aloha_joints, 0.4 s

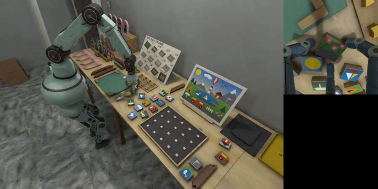R joints 36 42 106 9 27 10, 376 -293 29, 0 0 -100, 59 -81 0, 65, tips 0 -41 146, 35 20 146, -36 20 146. Torso joints 295. Base. Camera -24 -1102 805, 37 63 -69, 84 -53 -4
[0.633, 0.725, 1.851, 0.149, 0.473, 0.178, 0.46, 0.000, -0.041, 0.146, 0.035, 0.020, 0.146, -0.036, 0.020, 0.146, 0.295, 0.000, 0.000, 0.000]

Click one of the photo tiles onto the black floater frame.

[0.633, 0.728, 1.851, 0.151, 0.469, 0.177, 0.34, 0.000, -0.029, 0.146, 0.025, 0.015, 0.146, -0.026, 0.015, 0.146, 0.295, 0.000, 0.000, 0.000]
